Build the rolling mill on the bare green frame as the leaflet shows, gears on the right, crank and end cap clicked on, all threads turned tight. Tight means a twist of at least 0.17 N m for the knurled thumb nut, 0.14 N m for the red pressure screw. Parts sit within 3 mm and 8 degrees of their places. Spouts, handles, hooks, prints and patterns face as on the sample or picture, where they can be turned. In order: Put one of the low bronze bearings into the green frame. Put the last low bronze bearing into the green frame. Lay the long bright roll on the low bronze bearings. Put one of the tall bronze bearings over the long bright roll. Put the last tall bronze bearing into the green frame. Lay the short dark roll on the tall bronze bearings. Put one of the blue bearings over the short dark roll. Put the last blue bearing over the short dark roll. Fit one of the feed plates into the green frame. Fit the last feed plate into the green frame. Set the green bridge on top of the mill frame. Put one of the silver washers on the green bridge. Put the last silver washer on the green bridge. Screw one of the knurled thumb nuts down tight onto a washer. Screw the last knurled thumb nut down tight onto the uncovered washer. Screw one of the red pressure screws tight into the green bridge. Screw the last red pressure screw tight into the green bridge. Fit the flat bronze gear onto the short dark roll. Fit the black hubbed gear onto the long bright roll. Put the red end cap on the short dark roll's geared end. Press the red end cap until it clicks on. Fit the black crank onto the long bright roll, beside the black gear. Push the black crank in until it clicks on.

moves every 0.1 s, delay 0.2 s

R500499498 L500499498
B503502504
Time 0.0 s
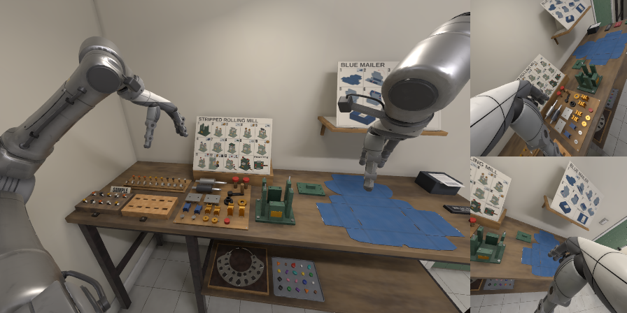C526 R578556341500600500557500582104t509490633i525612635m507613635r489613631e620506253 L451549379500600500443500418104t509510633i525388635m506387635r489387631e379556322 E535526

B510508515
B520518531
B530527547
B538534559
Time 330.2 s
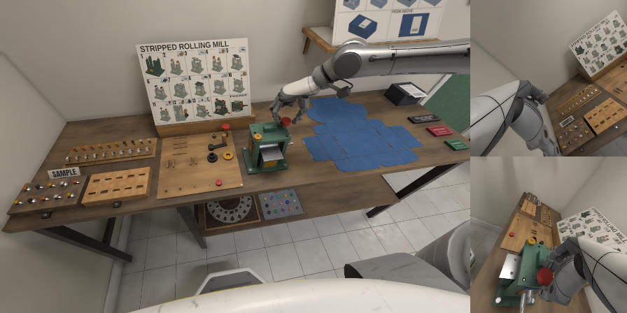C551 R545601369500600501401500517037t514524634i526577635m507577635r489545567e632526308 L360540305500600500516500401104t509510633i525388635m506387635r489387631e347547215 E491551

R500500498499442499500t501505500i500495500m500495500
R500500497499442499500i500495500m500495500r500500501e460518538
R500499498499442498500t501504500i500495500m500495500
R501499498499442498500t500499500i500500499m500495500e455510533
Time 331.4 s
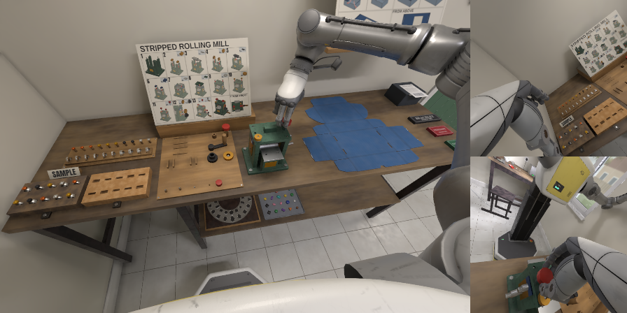C551 R545601369500600501444501417025t515529634i526571635m507570634r489544568e613538328 L360540304500600500516500401104t509510633i525388635m506387635r489387631e348547215 E491551

R502499498500558501500t502522493r500501497
R502500498500555501500t502522493m499492497r500501497
R502500498501550501500t502522493
R501500498501545501500t502522493r500501498
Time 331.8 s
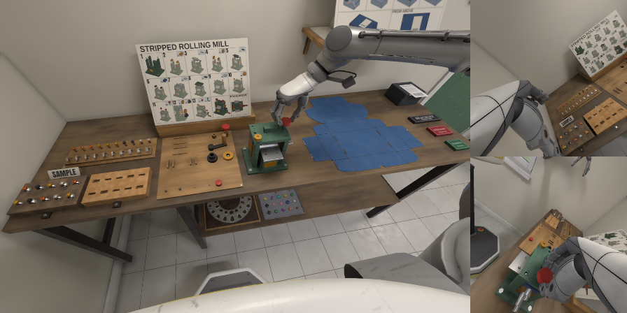C551 R545601369501600500400501494025t515529634i526572635m507570634r489544563e627532315 L360540305500600500516500401104t509510633i525388635m506387635r489387631e347547215 E491551

R500500497501543501500t502522493
R500500497500542500500t502522493r499501499
R499500497500542500500t502522493
R499500498501547500500t502522493r500501500
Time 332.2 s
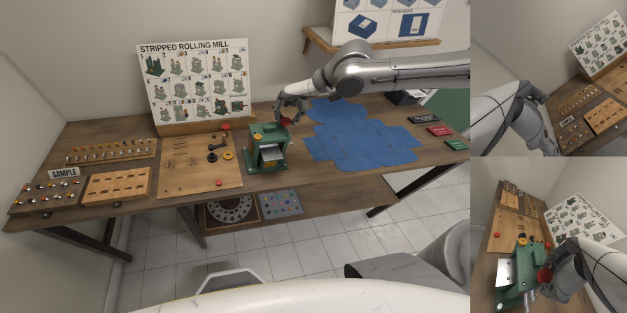C551 R545601369501600500416501554025t515530634i526572635m506570634r489546561e634528305 L360540305500600500516500401104t509510633i525388635m506387635r489387631e347547215 E491551

R499499498501553500500t501522493
R499499498501557501500t501522493
R499499499501558500500t501522493i498487496
R499499500501558499500t501522493e463508542
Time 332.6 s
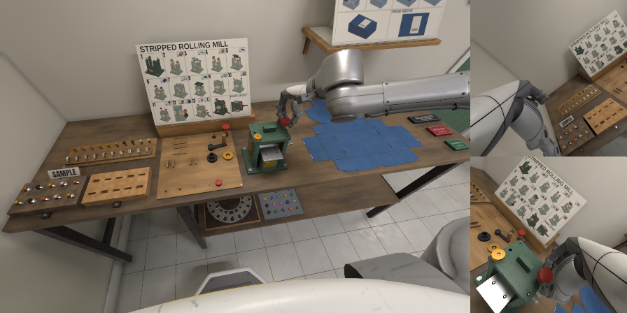C551 R545601369500600499468501595025t515529634i526572635m506570634r489547560e634533307 L360539305500600500516500401104t509510633i525388635m506387635r489387631e347547215 E491551

R499499500501556499500t501522493
R499499500501538499500t501522494i498488497
R499498500501517498500t501523493m500493498
Rt501523493
